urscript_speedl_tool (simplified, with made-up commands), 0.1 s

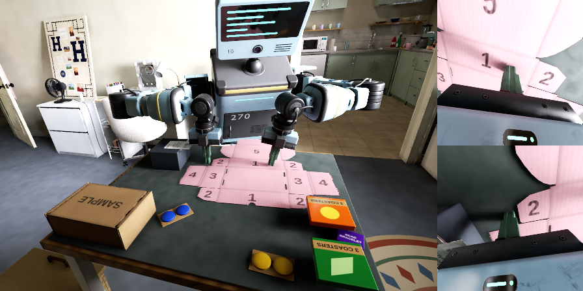R -65 398 718, 0 100 -1, 98 0 -20, 0. L 165 395 673, -21 98 4, 96 21 -20, 0. Base. Camera 419, -3 43 90, 100 6 0

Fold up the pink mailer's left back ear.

right: speedl(in_tool([-0.003, 0.031, 0.006, 0.00, 0.00, 0.00]), a=5)
right: rq_move(255)
left: speedl(in_tool([0.000, 0.000, 0.000, 0.00, 0.00, 0.00]), a=5)
left: rq_move(255)
set_base([0.000, 0.000, 0.00])
